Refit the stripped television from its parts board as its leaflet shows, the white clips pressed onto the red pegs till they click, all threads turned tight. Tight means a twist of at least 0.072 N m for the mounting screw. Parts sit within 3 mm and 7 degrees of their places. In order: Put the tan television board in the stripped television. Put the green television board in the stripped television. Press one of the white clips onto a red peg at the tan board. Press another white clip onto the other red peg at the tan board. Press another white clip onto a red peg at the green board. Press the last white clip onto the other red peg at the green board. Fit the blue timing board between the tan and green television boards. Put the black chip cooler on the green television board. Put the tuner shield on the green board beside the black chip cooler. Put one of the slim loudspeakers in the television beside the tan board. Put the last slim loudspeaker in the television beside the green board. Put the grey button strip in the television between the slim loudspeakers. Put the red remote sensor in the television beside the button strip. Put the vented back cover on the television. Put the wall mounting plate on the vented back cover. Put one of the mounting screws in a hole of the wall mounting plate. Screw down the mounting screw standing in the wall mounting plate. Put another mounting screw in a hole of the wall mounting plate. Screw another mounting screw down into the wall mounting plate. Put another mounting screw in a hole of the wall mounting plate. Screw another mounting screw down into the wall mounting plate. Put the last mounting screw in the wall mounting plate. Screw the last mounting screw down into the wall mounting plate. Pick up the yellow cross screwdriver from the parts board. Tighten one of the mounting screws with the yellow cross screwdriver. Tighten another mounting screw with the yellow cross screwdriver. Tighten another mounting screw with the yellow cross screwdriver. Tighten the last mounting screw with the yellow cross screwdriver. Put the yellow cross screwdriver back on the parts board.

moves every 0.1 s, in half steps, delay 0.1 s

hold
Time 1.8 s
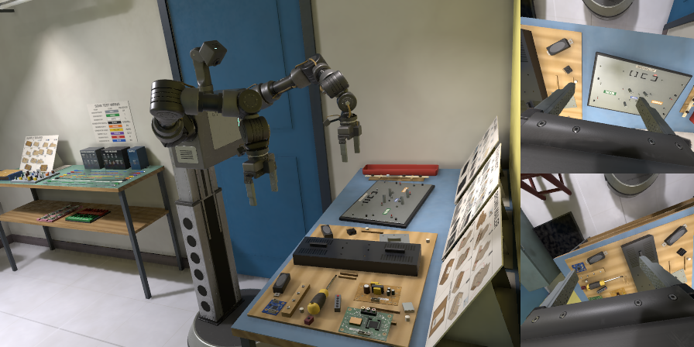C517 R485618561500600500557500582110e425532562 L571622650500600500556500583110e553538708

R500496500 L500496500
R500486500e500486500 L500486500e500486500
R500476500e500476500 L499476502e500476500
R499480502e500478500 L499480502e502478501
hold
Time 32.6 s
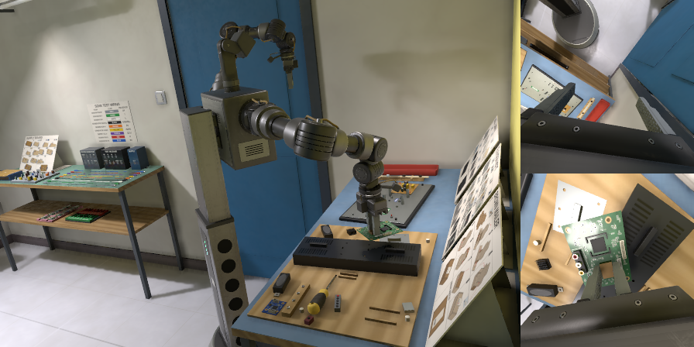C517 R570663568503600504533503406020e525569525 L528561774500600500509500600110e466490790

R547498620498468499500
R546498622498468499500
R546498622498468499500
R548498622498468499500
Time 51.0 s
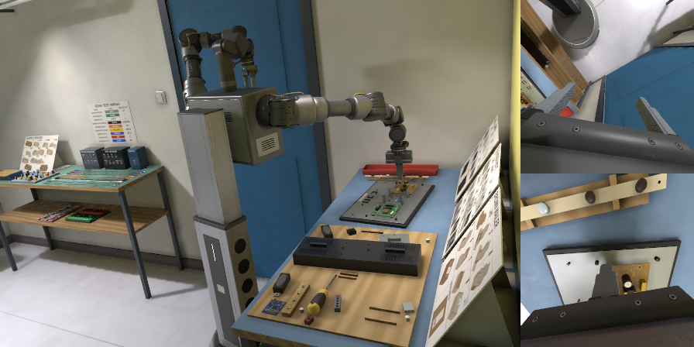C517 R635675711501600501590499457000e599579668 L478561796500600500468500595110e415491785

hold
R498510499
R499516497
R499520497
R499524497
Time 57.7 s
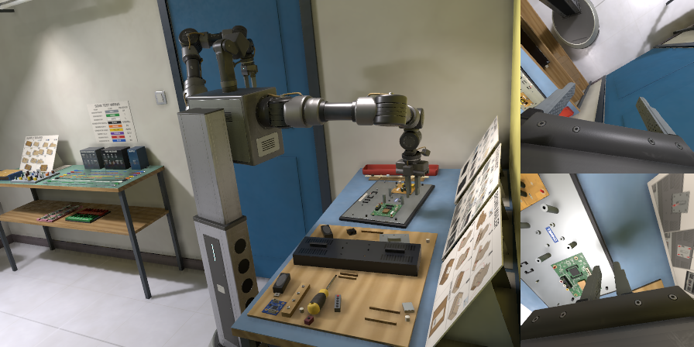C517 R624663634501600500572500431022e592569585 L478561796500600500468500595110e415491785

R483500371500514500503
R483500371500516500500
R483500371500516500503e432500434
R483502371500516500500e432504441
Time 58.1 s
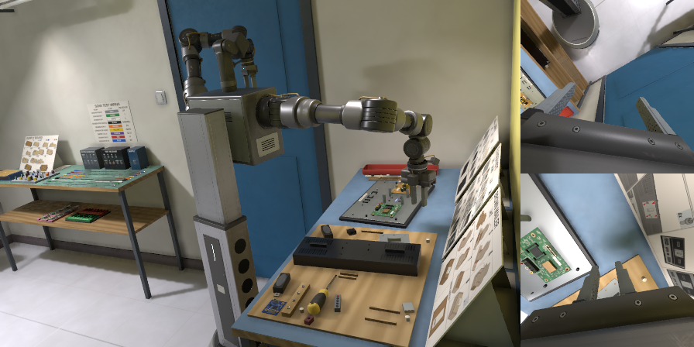C517 R620663607500600500565500424029e578568568 L478561796500600500468500595110e415491785

R483508376499516502500e440504453
R486532401497512501500
R490556431498508499500
R497560466
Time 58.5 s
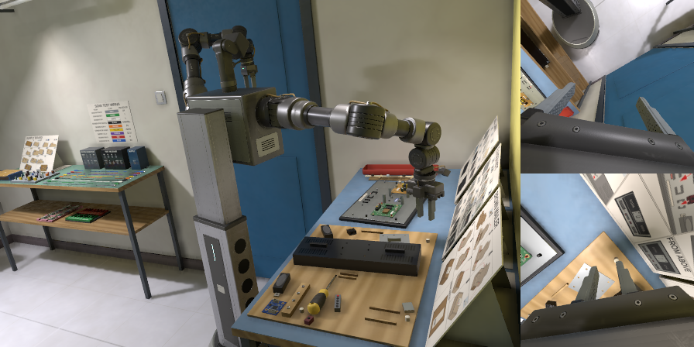C517 R616665579500600500555500416032e567569558 L478561796500600500468500595110e415491785

R498550488500502500503
R500530500
R499512502
hold
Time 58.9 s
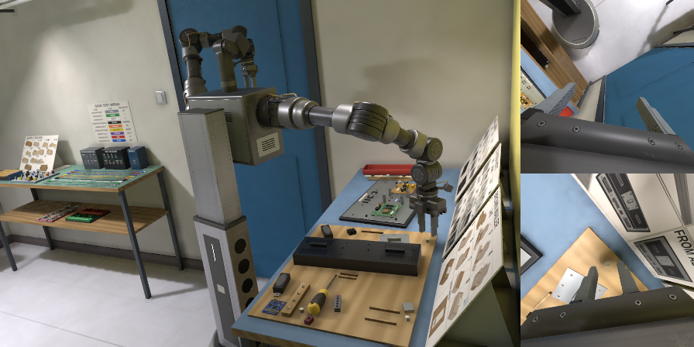C517 R616676575500600500553500415035e569569560 L479561796500600500468500595110e415491785

hold
R500500500
hold
hold
hold
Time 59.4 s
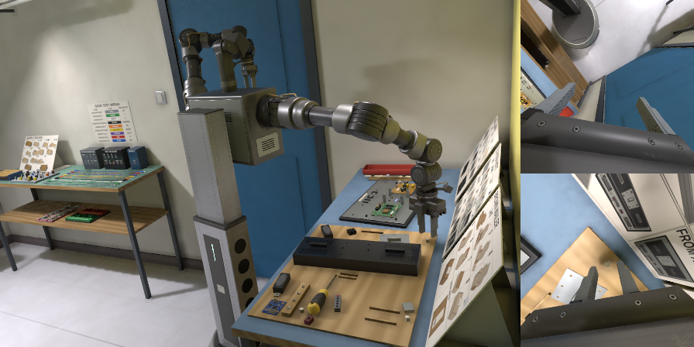C517 R616676575500600500553500415035e569569560 L478561796500600500468500595110e415491785

R498514499500500500487
R499530497500500500485
R501534498
R501526498
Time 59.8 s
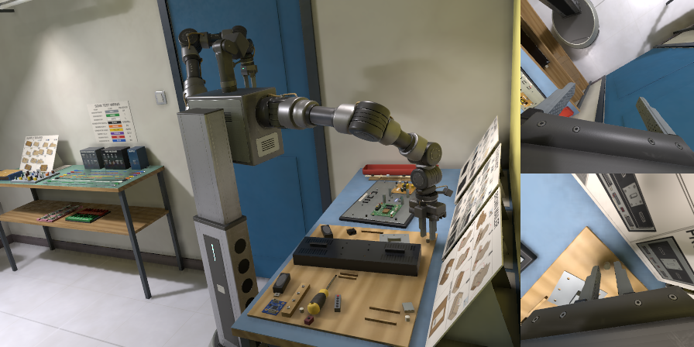C517 R615680575500600500553500415020e570570561 L478561796500600500468500595110e415491785

R500514500
hold
hold
R498498499500500500480
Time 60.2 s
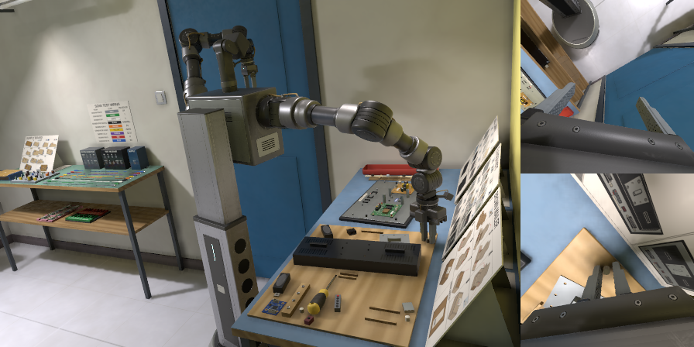C517 R616683574500600500553500415020e572570563 L478561796500600500468500595110e415491785

R500500500
hold
hold
hold
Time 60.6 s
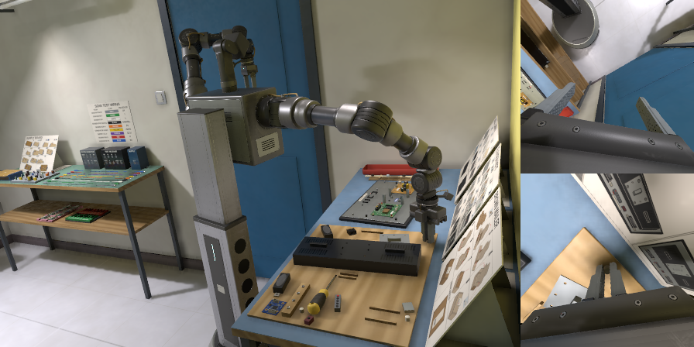C517 R616683574500600500553500415011e572570563 L478561796500600500468500595110e415491785

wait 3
R500492500
R500476500
R499442502
R500412511500498500500
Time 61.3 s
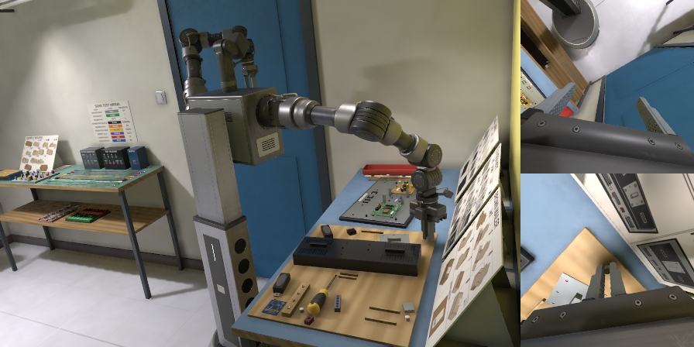C517 R616679574500600500553500415011e571570562 L479561796500600500468500595110e415491785

R506412546500490500500
R514432584499482502500
R522462618499476502500
R526488633499474502500
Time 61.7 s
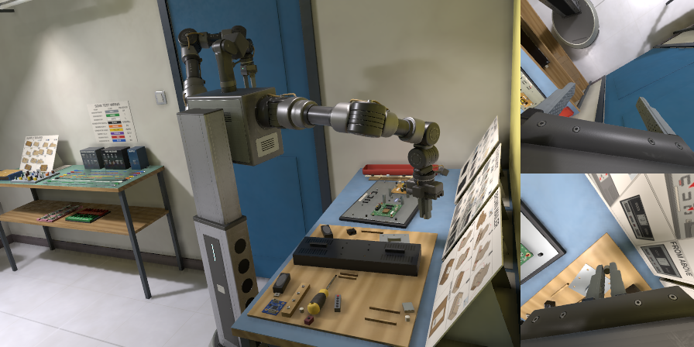C517 R617663586500600500560500420011e568568559 L478560796500600500468500595110e415491785

R525500636500474500500
R523500636500474500500
R521500635500472500500
R523500636500472500500e569502592
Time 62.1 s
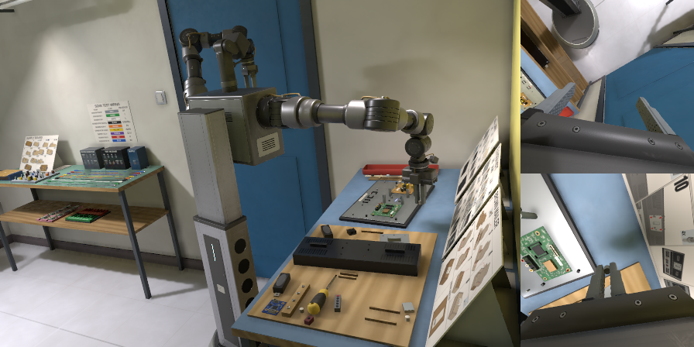C517 R623663614500600500574500433011e582569572 L479561796500600500468500595110e415491785

R525500636500474500500
R527498637501474498500
R522500633500474500500
R522498633500472500500
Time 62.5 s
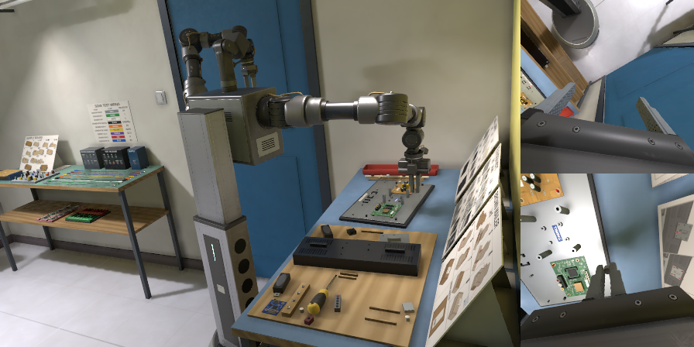C517 R628663642500600500586500449011e596569593 L479561796500600500468500595110e415491785

R523498631500472500500
R523504629503474499500
R519524608503480499500
R513544582501484498500
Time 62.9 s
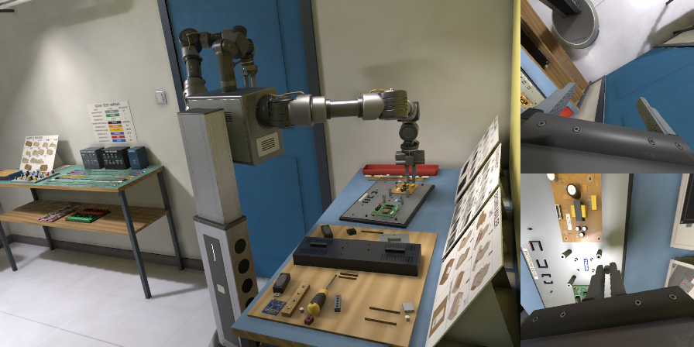C517 R633663669500600500594500466011e604571618 L478561796500600500468500595110e415491785

R506554542
R503552514
R501534498
hold
